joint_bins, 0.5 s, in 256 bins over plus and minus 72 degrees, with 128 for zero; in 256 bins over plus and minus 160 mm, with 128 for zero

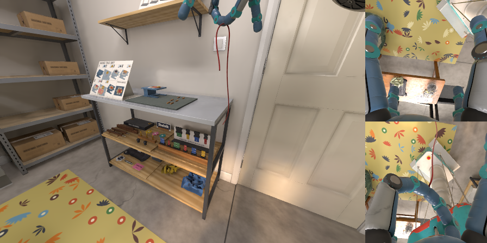R joints 84 62 -42 111 109 -115 -106, 392 -232 1116, 0 0 -100, -100 1 0, 0, tips 0 -4 111, 86 0 116, 0 5 112, -87 0 116. L joints 79 74 -35 122 -63 115 -15, 336 284 1120, -1 0 -100, 1 -100 0, 126, tips 0 73 123, 73 0 123, 0 -73 123, -73 0 123. Torso joints 411. Base. Head -25 23. Camera 164 -37 1043, 83 -39 -39, -42 -91 0

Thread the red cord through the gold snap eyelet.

128 127 127 127 127 128 128 0 128 128 128 128 128 128 128 128 128 128 128 128 127 129 128 127 127 128 127 255 128 128 128 128 128 128 128 128 128 128 128 128 128 139 124 142 128 128
